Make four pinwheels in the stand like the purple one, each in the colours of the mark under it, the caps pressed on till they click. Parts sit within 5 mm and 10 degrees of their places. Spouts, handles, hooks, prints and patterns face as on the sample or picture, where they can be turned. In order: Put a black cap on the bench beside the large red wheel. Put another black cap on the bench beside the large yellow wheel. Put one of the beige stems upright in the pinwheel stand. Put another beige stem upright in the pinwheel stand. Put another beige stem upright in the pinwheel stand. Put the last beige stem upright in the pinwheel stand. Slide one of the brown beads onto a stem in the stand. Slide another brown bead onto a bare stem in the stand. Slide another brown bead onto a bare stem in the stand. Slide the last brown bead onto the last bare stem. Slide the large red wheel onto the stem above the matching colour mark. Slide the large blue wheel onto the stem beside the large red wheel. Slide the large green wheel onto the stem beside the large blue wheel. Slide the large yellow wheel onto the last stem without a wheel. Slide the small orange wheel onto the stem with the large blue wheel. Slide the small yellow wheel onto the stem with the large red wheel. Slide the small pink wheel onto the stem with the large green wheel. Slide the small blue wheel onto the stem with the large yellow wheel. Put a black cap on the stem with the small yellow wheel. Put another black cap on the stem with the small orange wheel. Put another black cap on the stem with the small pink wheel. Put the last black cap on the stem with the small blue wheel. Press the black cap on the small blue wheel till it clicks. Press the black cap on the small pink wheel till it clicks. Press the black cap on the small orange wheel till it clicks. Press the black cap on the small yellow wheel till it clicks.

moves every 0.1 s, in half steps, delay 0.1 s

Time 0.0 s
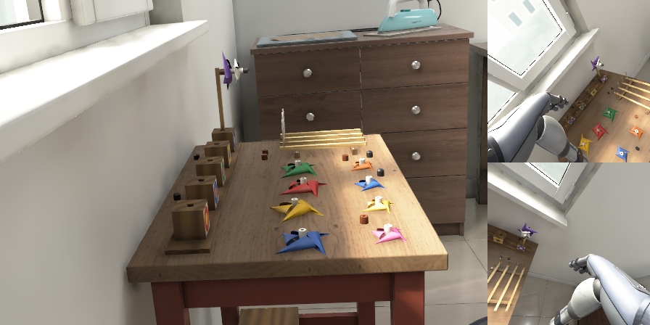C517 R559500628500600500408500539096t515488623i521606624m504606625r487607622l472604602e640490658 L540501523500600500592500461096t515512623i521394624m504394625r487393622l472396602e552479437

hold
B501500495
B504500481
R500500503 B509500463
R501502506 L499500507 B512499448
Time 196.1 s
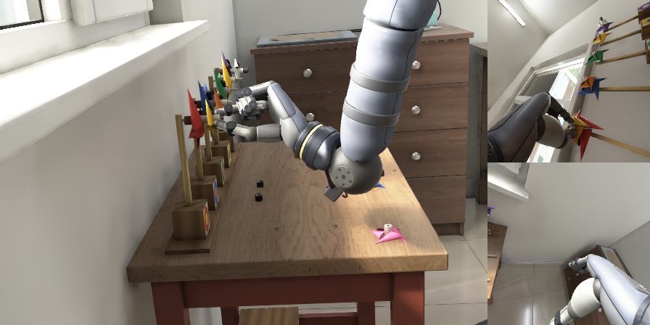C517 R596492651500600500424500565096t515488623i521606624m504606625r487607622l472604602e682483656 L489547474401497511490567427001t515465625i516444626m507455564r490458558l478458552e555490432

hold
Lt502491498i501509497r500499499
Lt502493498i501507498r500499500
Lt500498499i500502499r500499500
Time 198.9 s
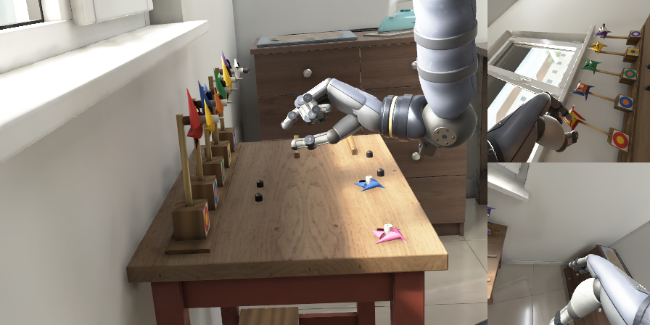C517 R596492651500600500424500565096t515488623i521606624m504606625r487607622l472604602e682483656 L518555469410545501533568434010t515471625i515435626m506457574r490460566l479461559e559475426

L539520491508490465500
L537520489507490467500
L537522489505492465500
L536522491506492464500
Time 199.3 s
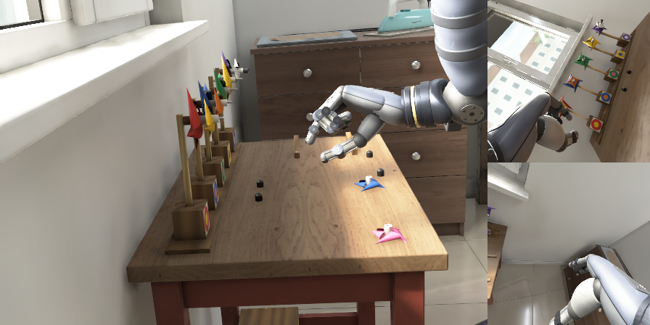C517 R596492651500600500424500565096t515488623i521606624m504606625r487607622l472604602e682483656 L527561467425567498555559441010t515471625i515435626m506457574r490460566l479461559e561470424

L536522491508492465500
L536524491507492467500
L535524490505492465500
L532526490506492464500
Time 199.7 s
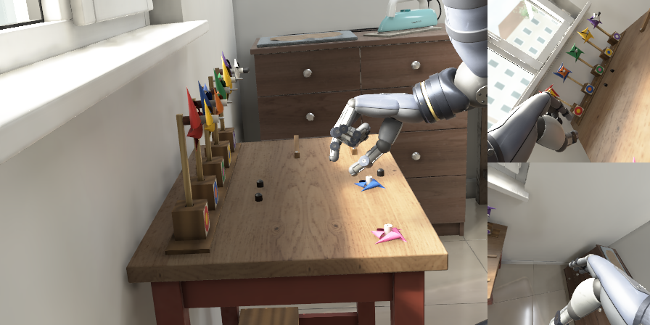C517 R596492651500600500424500565096t515488623i521606624m504606625r487607622l472604602e682483656 L536566465446584497572545447010t515471625i515435626m506457574r490460566l479461559e562465424

L532526490508492465500e512482495
L532528490508490465500
L530528491505490465500
L526530490504492467500
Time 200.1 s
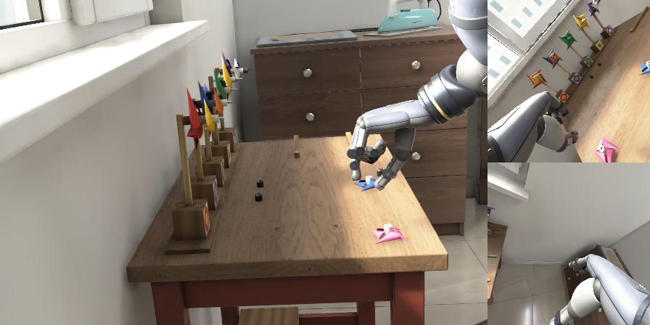C517 R596492651500600500424500565096t515488623i521606624m504606625r487607622l472604602e682483656 L544573463470595500585527455010t515471625i515435626m506457574r490460566l479461559e564461423

L521532494506494471500
L511528496505496478500
L504522498503496484500
L500512500
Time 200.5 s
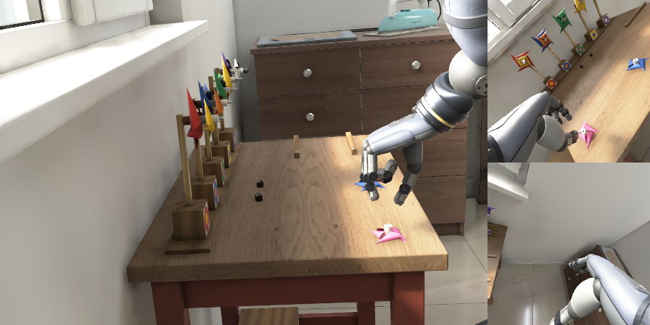C517 R596492651500600500424500565096t515488623i521606624m504606625r487607622l472604602e682483656 L549580461491600502591509459010t515471625i515435626m506457574r490460566l479461559e564460423

hold
hold
hold
hold
L501514498
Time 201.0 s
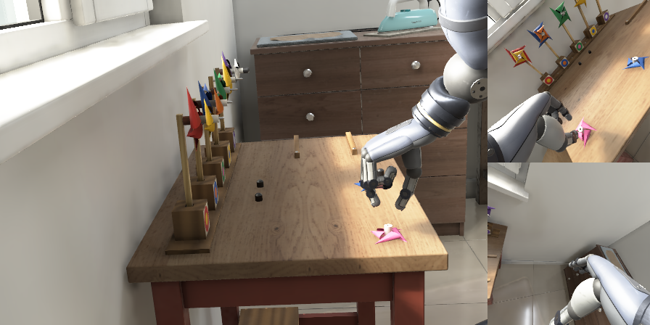C517 R596492651500600500424500565096t515488623i521606624m504606625r487607622l472604602e682483656 L549581461495600502592506461010t515471625i515435626m506457574r490460566l479461559e564461423

L501528498500498500500
L500536500
L500536500499498502500
L502530501
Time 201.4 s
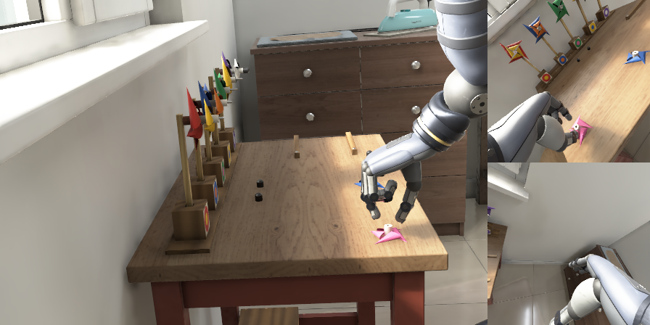C517 R596492651500600500424500565096t515488623i521606624m504606625r487607622l472604602e682483656 L549587461494600502592506461010t515471625i515435626m506457574r490460566l479461559e562466424

L502520501
L500510500
hold
hold
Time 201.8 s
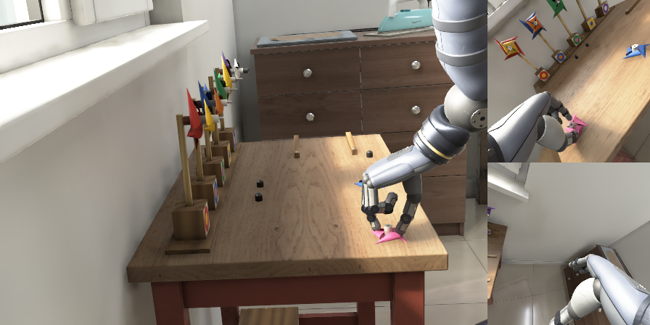C517 R596492651500600500424500565096t515488623i521606624m504606625r487607622l472604602e682483656 L549591461494600502592506462010t515471625i515435626m506457574r490460566l479461559e561471425

Lt500495500i500505500
Lt500494500i500506500
Lt500494500i500506500
Lt500495500i501506500
Lt500495500i501506500
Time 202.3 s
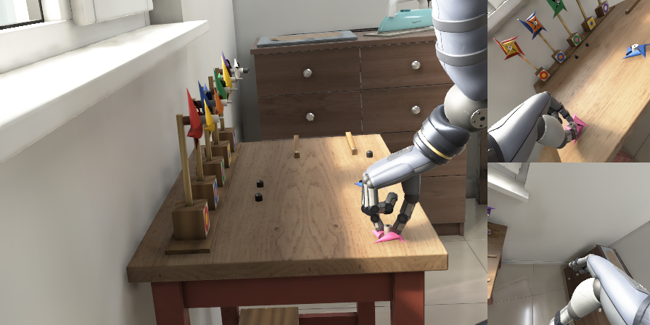C517 R596492651500600500424500565096t515488623i521606624m504606625r487607622l472604602e682483656 L549591461494600502592506462002t515466625i515440626m506457574r490460566l479461559e561471425

Lt500494499i500501499
Lt500493499
Lt501495498i501507498
Lt501492497i502513497m500500497r500499498l500500498
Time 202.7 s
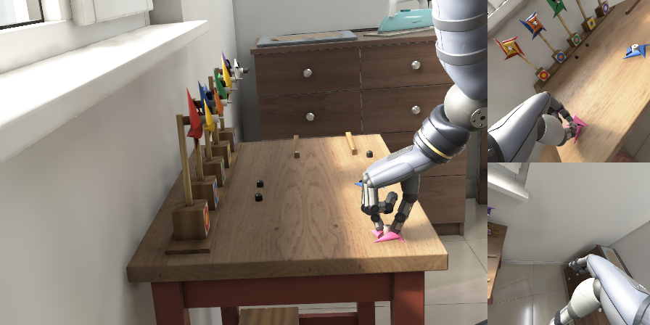C517 R596492651500600500424500565096t515488623i521606624m504606625r487607622l472604602e682483656 L549591461494600502592506462000t515464625i516440626m506457574r490460566l479461559e561471425

Li502514497r500500497
Li502512497m501500497l500500497
Lt501491498m501500497r500500497
Lm500500497r500500497l501499498
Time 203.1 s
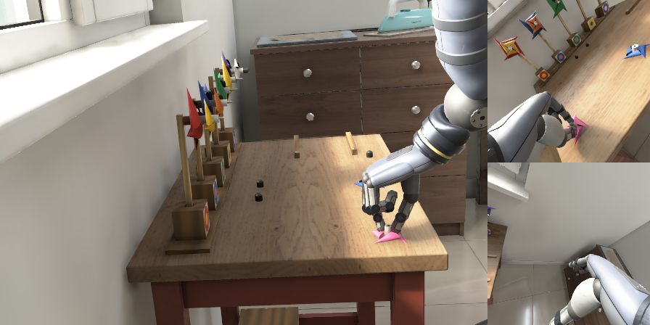C517 R596492651500600500424500565096t515488623i521606624m504606625r487607622l472604602e682483656 L549591461494600502592506462000t515464625i516443626m506457571r490460563l479461557e561471425

Lt501490497m500500497l501499498
Lm500500497r500500497l500499498
L500498500502500501500
L502482501500502510500m500500497r500499498l500500498
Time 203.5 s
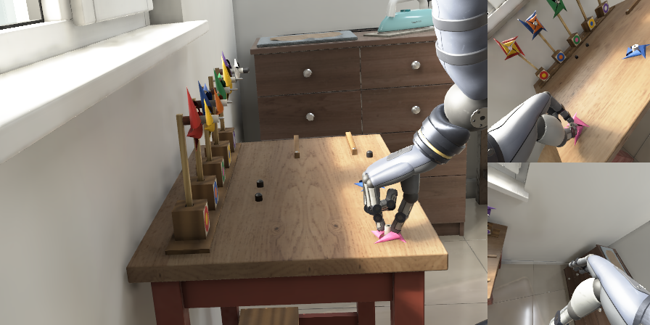C517 R596492651500600500424500565096t515488623i521606624m504606625r487607622l472604602e682483656 L549591461494600502592506462000t515464625i516443627m507456567r490460560l479459554e561471425

L501462506499502520500
L493450521499504530500
L485448537499504536500m500499499r500499499l500499499
L479454550498504537500
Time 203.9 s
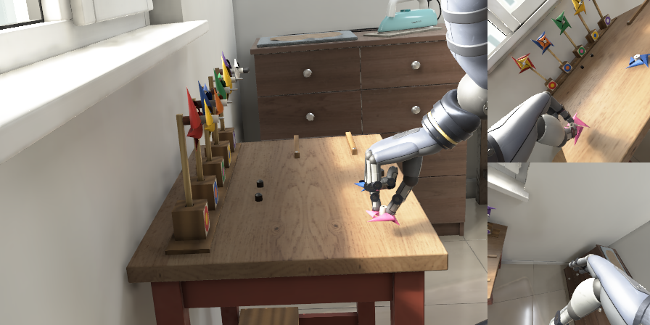C517 R596492651500600500424500565096t515488623i521606624m504606625r487607622l472604602e682483656 L548582464477597502589522460000t515464625i516443626m507456565r490459558l479460553e561470424

L474458559497506539500
L469462565497506539500
L468464570499504538500
L467466571499504538500
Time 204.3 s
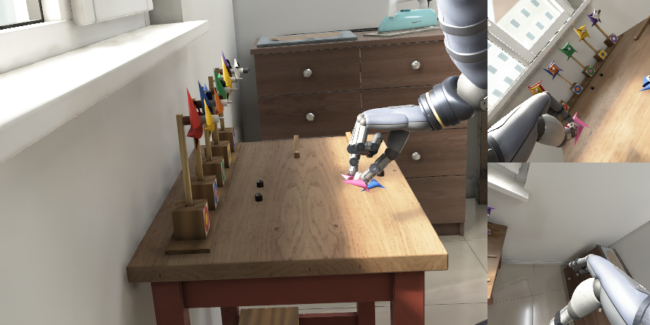C517 R596492651500600500424500565096t515488623i521606624m504606625r487607622l472604602e682483656 L542574476453588501579542456000t515464625i516443626m507455564r490458558l478459552e559476426

L466466573499506538500
L464468572497506539500
L463470573497506539500
L463472576498504537500
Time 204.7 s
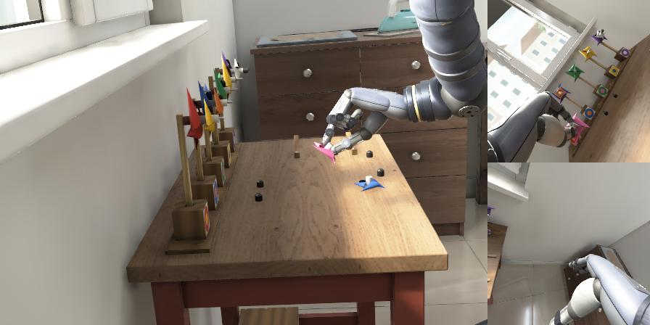C517 R596492651500600500424500565096t515488623i521606624m504606625r487607622l472604602e682483656 L532565494427569502560565452000t515464625i516443626m507455564r490458558l478459552e557488430

L462472578499504538500
L460472576499506538500e482550544
L460472573498506537500
L460472573497506539500
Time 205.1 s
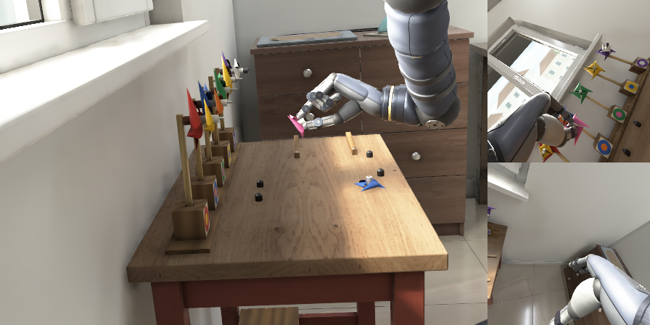C517 R596492651500600500424500565096t515488623i521606624m504606625r487607622l472604602e682483656 L524559508413548504540577450000t515464625i516443626m507455564r490458558l478459552e553500438

L459474572497506539500
L457476571499506538500
L457478565498504537500
L454480558498504534500e485522550
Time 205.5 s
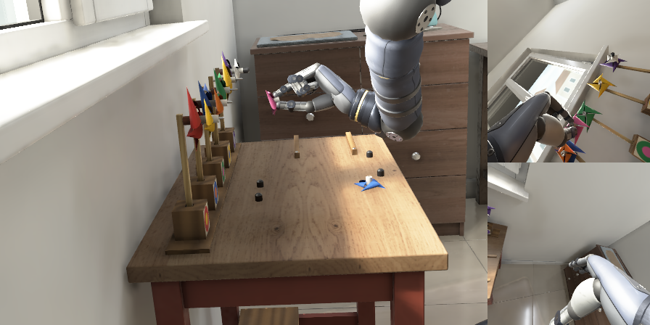C517 R596492651500600500424500565096t515488623i521606624m504606625r487607622l472604602e682483656 L515552525403521508514584448000t515464625i516443626m507455564r490458558l478459552e550509449

L455484546497506532500e486516545
L463492526498504524500e490512531
L472500508500502516500
L484502500
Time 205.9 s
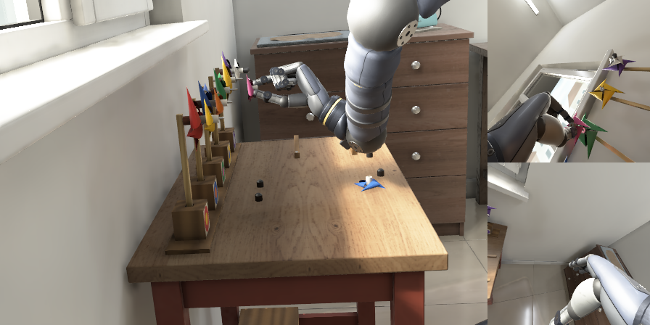C517 R596492651500600500424500565096t515488623i521606624m504606625r487607622l472604602e682483656 L505548535401498510492584446000t515464625i516443626m507455564r490458558l478459552e548513458

hold
hold
hold
L492498501
L482496500
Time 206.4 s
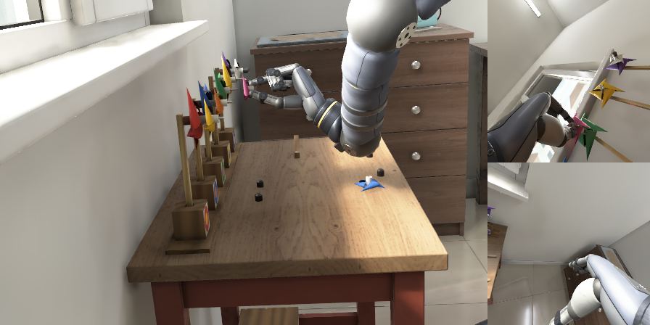C517 R596492651500600500424500565096t515488623i521606624m504606625r487607622l472604602e682483656 L503548535401495511490584446000t515464625i516443626m507455564r490458558l478459552e548514459

L479496501
L480498502t502490497r499499499
L477500502
L472500503498500499500
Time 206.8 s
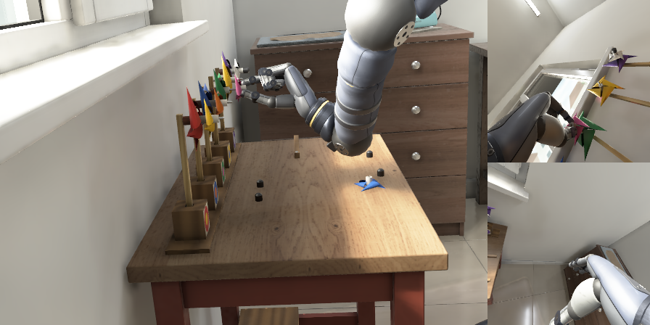C517 R596492651500600500424500565096t515488623i521606624m504606625r487607622l472604602e682483656 L499547535401495511490584446000t515464625i516443626m507455564r490458558l478459552e547513459

L473500501
L480500499
L489500501
hold
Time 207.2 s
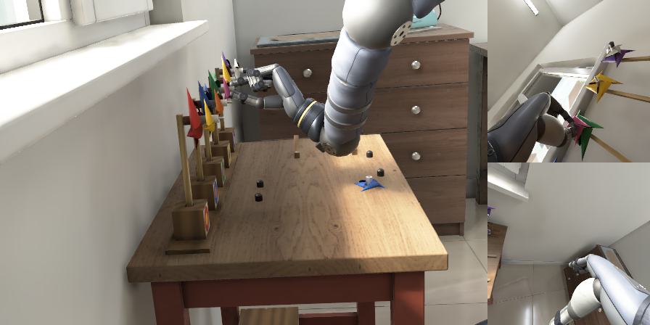C517 R596492651500600500424500565096t515488623i521606624m504606625r487607622l472604602e682483656 L494547536401495511490584446000t516464625i516443626m507455564r489458557l478459552e547513460

hold
hold
hold
hold
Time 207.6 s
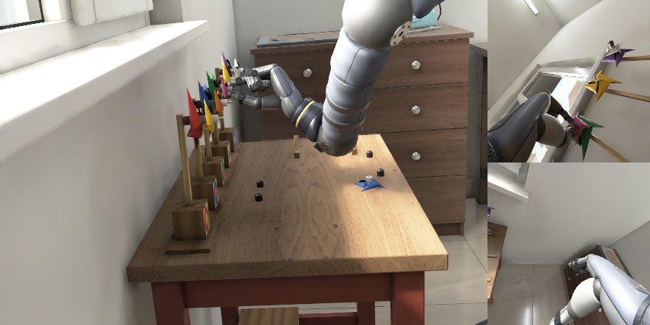C517 R596492651500600500424500565096t515488623i521606624m504606625r487607622l472604602e682483656 L493547536401495511490584446000t516464625i516443626m507455564r489458557l478459552e546513460

hold
Lt501493498i501507498
Lt500498499i500502499
Lt500501500i500499500
Lt500502500i500498500
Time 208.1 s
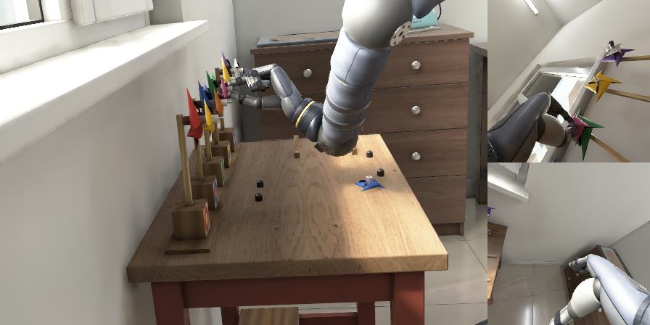C517 R596492651500600500424500565096t515488623i521606624m504606625r487607622l472604602e682483656 L493547536401495511490584446001t516465625i516443627m507455564r489458557l478459552e546513460

Lt500503500i500497500
Lt500504500i499496500
Lt500507499i499493499m500499503r500500503l500500502
Lt500504499m500499504r500500504l501502505
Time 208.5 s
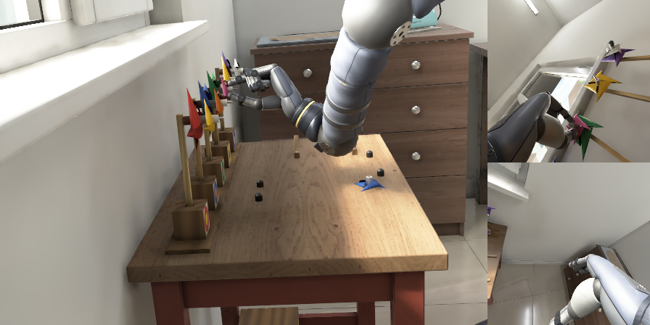C517 R596492651500600500424500565096t515488623i521606624m504606625r487607622l472604602e682483656 L493547536401495511490584446005t515468625i516440626m507455564r489458557l478459552e546513460

Li500497499m500501507r500501503
Lm500501504r500500502l500500503
Lt500499500r501502504l500500502
Lm500500502
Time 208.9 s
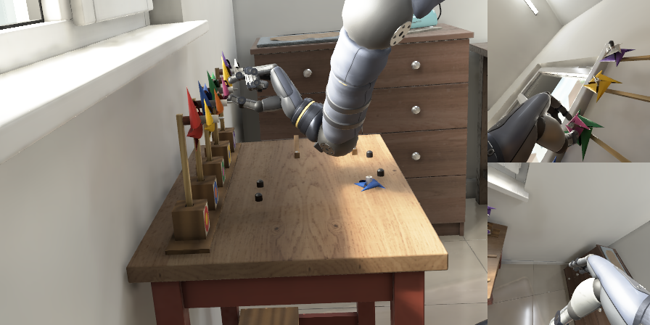C517 R596492651500600500424500565096t515488623i521606624m504606625r487607622l472604602e682483656 L493547536401495511490584446011t515472624i516435625m507456570r490458561l479460556e546513460

Lr500502503
Lr500500502l500500501
L506500499501500498500m500500502
L528500497502498494500
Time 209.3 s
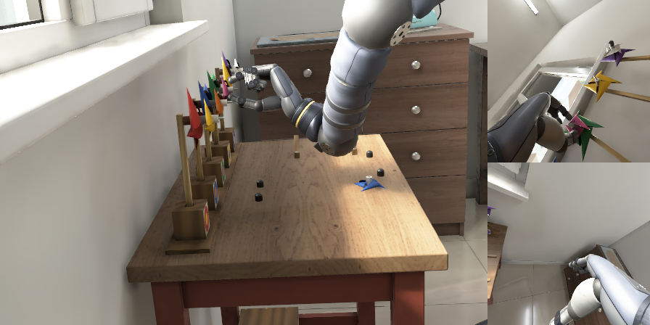C517 R596492651500600500424500565096t515488623i521606624m504606625r487607622l472604602e682483656 L493547536401495511490584446011t515471624i516435625m507456572r490460565l478460558e546513460

L552500496502498488500l501501501
L570504493502496478500
L576508490506492471500e508498481
L570512488505492468500e509500486
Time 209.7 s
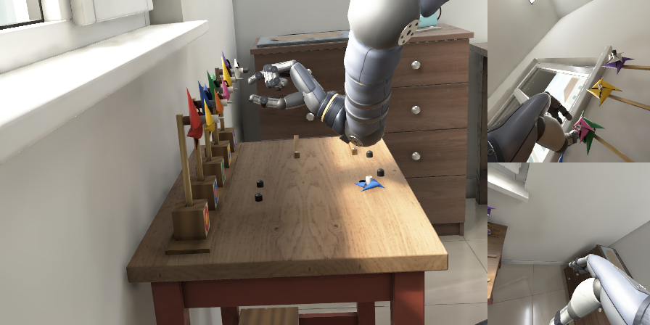C517 R596492651500600500424500565096t515488623i521606624m504606625r487607622l472604602e682483656 L503548535401505509500585447011t515471624i516435625m507456574r490460566l479461559e548513457

L559516489505492465500e507500488
L551520488506492464500
L547520490505492465500
L546520488505492465500
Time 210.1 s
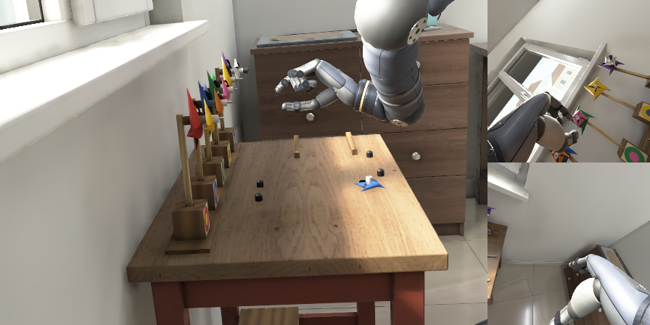C517 R596492651500600500424500565096t515488623i521606624m504606625r487607622l472604602e682483656 L517552532405531503525584452011t515471624i516435625m507456574r490460566l479461559e550513454

L543518489505492465500
L540520486505492465500
L539520488505492465500
L539522488505492465500
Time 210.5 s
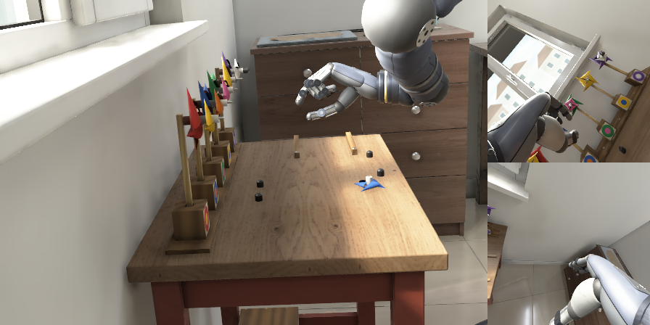C517 R596492651500600500424500565096t515488623i521606624m504606625r487607622l472604602e682483656 L527558529416555500549576457011t515471624i516435625m507456574r490460566l479461559e551514452

L536522488505492465500
L536522488506492464500
L536522488506492464500
L534524487505490465500
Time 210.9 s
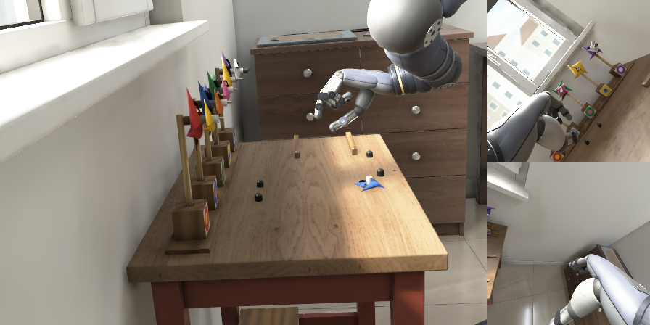C517 R596492651500600500424500565096t515488623i521606624m504606625r487607622l472604602e682483656 L537564526437577498573559465011t515471624i516435625m507456574r490460566l479461559e553514449

L534524487505492465500e498490493
L533524488505492465500
L533526488505492465500
L531528487506492464500
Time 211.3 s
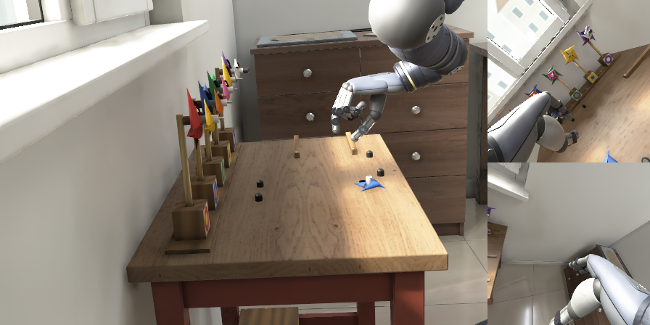C517 R596492651500600500424500565096t515488623i521606624m504606625r487607622l472604602e682483656 L545570523459591498588538472011t515471624i516435625m507456574r490460566l479461559e553512448

L529530487505492465500
L525532489504492467500
L520530491504492470500
L512526495505494478500
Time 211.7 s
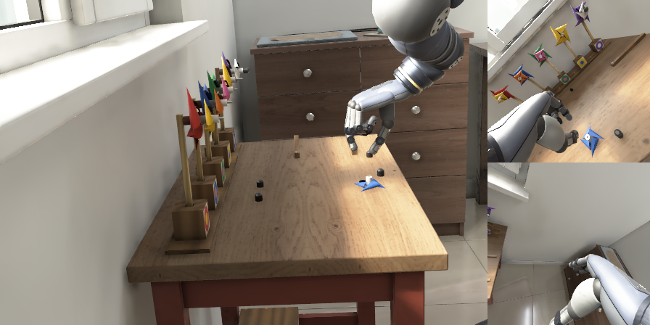C517 R596492651500600500424500565096t515488623i521606624m504606625r487607622l472604602e682483656 L552577521481598499596518478011t515471624i516435625m507456574r490460566l479461559e554510445

L504522498504498485500
L501512498501500493500
hold
L500500500
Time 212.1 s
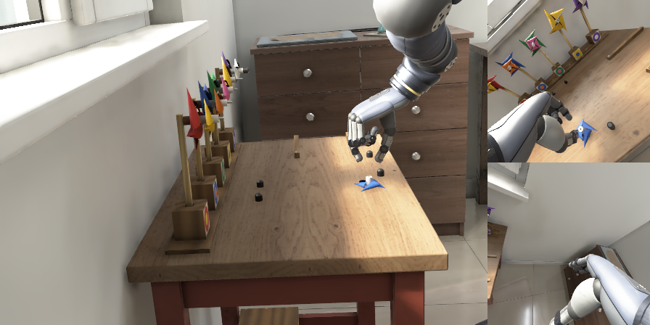C517 R596492651500600500424500565096t515488623i521606624m504606625r487607622l472604602e682483656 L554581520494600501598507481011t515471624i516435625m507456574r490460566l479461559e554508443

hold
L500502500
L500514500
L500528500500502500500
L500534500
L500534500500502500500
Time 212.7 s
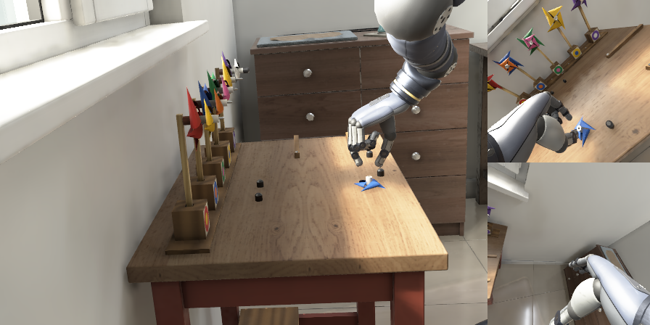C517 R596492651500600500424500565096t515488623i521606624m504606625r487607622l472604602e682483656 L554584520493600501598507480011t515471624i516435625m507456574r490460566l479461559e554510444

L500530500
L500522500
L500512500
hold
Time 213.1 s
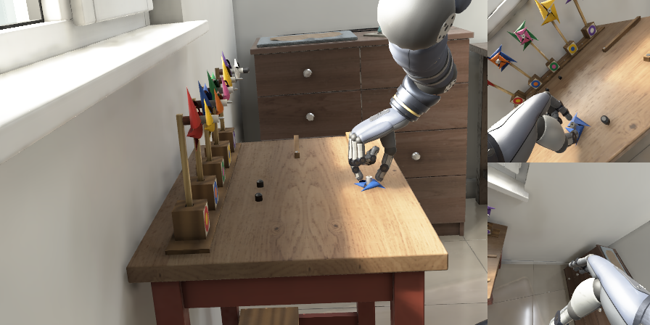C517 R596492651500600500424500565096t515488623i521606624m504606625r487607622l472604602e682483656 L554591520494600501598507479011t515471624i516435625m507456574r490460566l479461559e555512445

hold
Lt500497500i500503500
Lt500496500i500504500
Li500504500
Lt500497500i500505500
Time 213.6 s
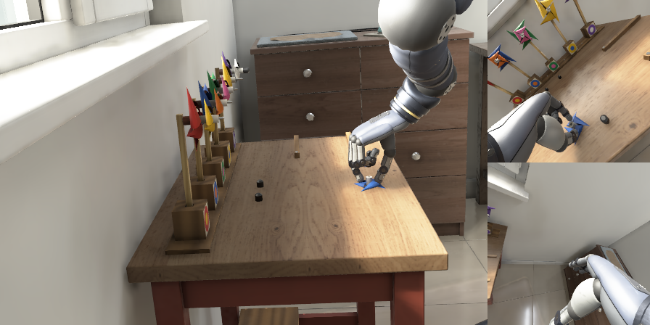C517 R596492651500600500424500565096t515488623i521606624m504606625r487607622l472604602e682483656 L554591520494600501598507479007t515469624i516437625m507456574r490460566l479461559e555513445

Lt499497500i500505500
Lt499497500i500505500
Lt500496500i500501500
Lt500496500
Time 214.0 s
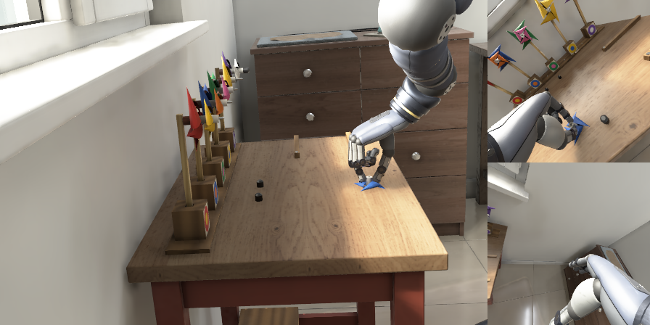C517 R596492651500600500424500565096t515488623i521606624m504606625r487607622l472604602e682483656 L554591520493600501598507479002t515466624i516441626m507456574r490460566l479461559e555513445

Lt500495500
Lt500494500
Lt500497499i501505499
Lt501493497i502510497m500501498r500500498l500500498
Lm500500497r500500497
Lt500492497i501510497l501500497
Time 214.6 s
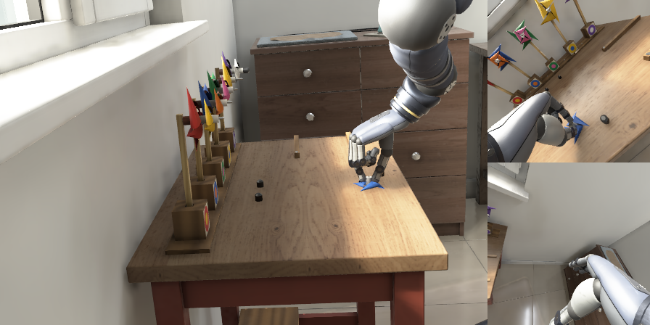C517 R596492651500600500424500565096t515488623i521606624m504606625r487607622l472604602e682483656 L554591520494600501598506479000t515464625i516441626m507456574r490460566l479461559e555512445

Lm500500497r500500497
Lt501492498m500500497r500500497l501500498
Lm500500497l500500498
L500498500m500500497r499500497l500500498
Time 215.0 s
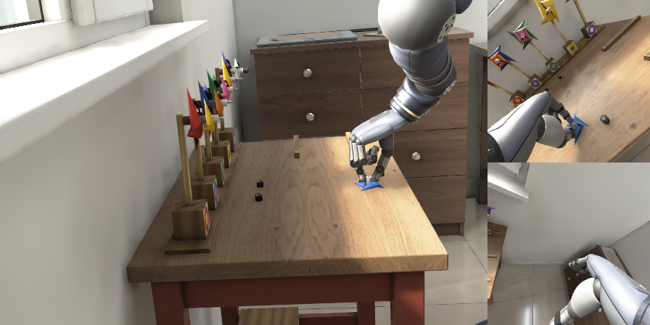C517 R596492651500600500424500565096t515488623i521606624m504606625r487607622l472604602e682483656 L554591520494600501598506479000t515464624i516442626m507456570r491460562l480461556e555512445

L502482501498504509500e495498503
L500464503496506517500m500500497r500499498l500499498e495500506
L495456512492508525500e497510513
L488452521492512532500
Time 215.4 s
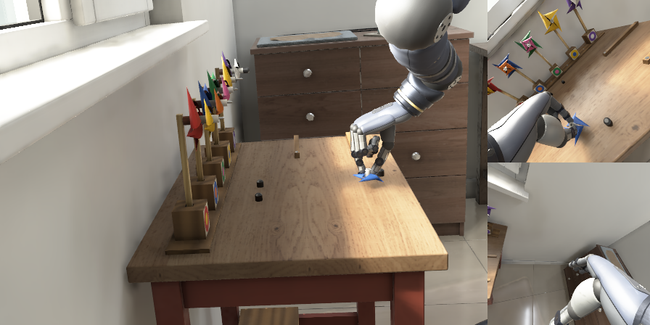C517 R596492651500600500424500565096t515488623i521606624m504606625r487607622l472604602e682483656 L553586520485599499596514476000t515464625i516443626m507456566r490460559l479460553e555512445

L481454529489512535500r499499499l500499499
L476460532489512535500
L472464537490512534500
L471466538490512534500
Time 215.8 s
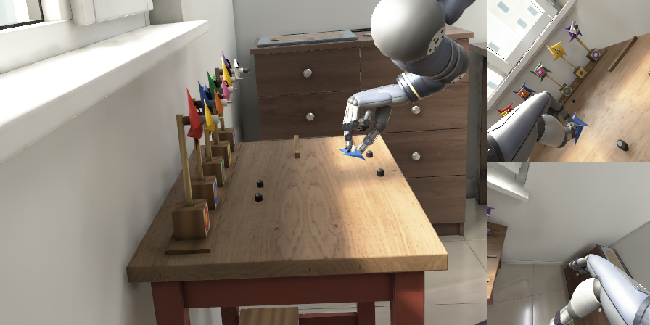C517 R596492651500600500424500565096t515488623i521606624m504606625r487607622l472604602e682483656 L549577526463593495588534467000t515464625i516443626m507456565r490459558l479459552e554517451

L468468539490512534500
L467470540490512534500e488508537
L467470543490512534500
L466470542492512535500
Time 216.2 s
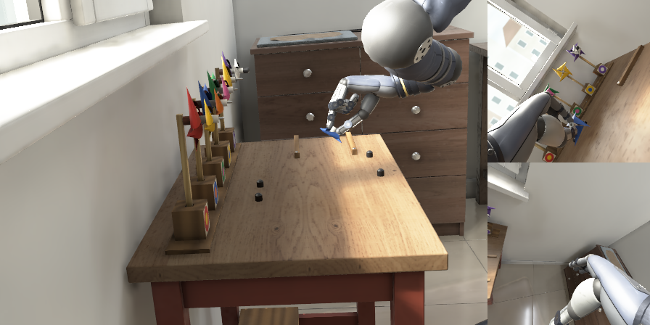C517 R596492651500600500424500565096t515488623i521606624m504606625r487607622l472604602e682483656 L540568536437578493571554455000t515464625i516443626m507456565r490459558l478459552e552520458

L466472542492512535500
L464474543490514534500
L463474542490514534500
L463474542490512534500e484494529
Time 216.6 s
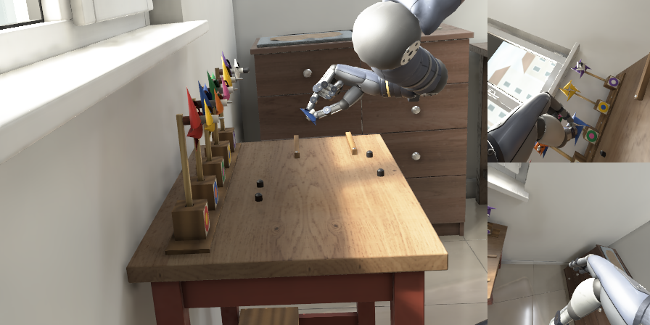C517 R596492651500600500424500565096t515488623i521606624m504606625r487607622l472604602e682483656 L531562545419558495550566444000t515464625i516443626m507456565r490459558l478459552e550521465

L461474541490512534500e483492530
L460474542490512534500e486492527
L461476541490512534500e488492524
L460476539490514534500e487488523
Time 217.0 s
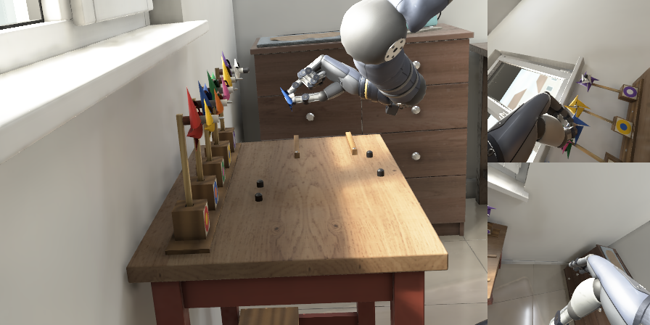C517 R596492651500600500424500565096t515488623i521606624m504606625r487607622l472604602e682483656 L522555555406535500527572436000t515464625i516443626m507456565r490459558l478459552e547520471

L458478538490514534500
L455480536490512534500
L456484528492512532500
L457486521493510528500
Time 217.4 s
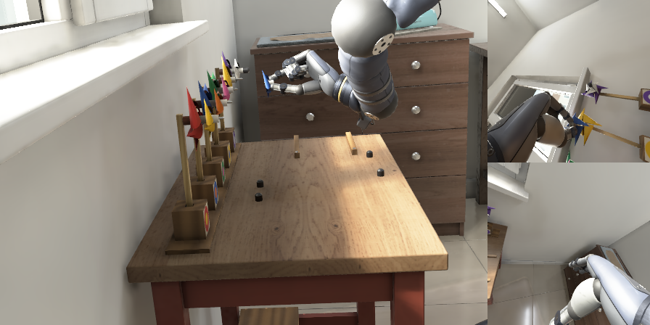C517 R596492651500600500424500565096t515488623i521606624m504606625r487607622l472604602e682483656 L514550562401513506505571430000t515464625i516443626m507456565r490459558l478459552e545517476

L464494512493508521500
L475500505496506515500
L487502500
hold
